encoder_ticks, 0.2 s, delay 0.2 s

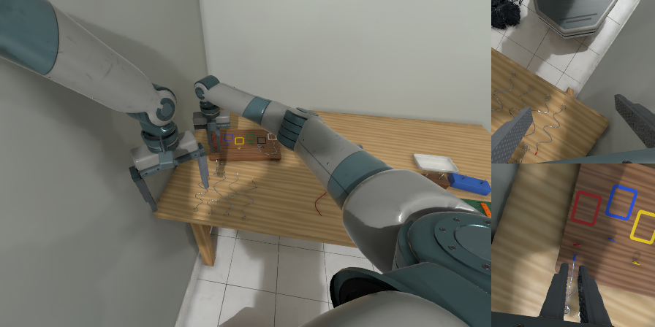R joints 70 27 -63 56 65 -94 -131, 769 -296 50, 0 0 -100, -42 -91 0, 16. L joints 133 -14 -141 100 149 -39 62, 515 -85 181, 0 0 -100, 0 100 0, 128. Torso joints 731. Camera 127 -45 639, 61 -37 -70, -52 -85 0
2840,2353,1333,2691,2790,980,558,16,3563,1885,439,3187,3738,1610,2759,128,731

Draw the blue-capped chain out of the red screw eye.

2836,2350,1332,2685,2786,987,562,16,3562,1885,439,3186,3738,1609,2758,128,731
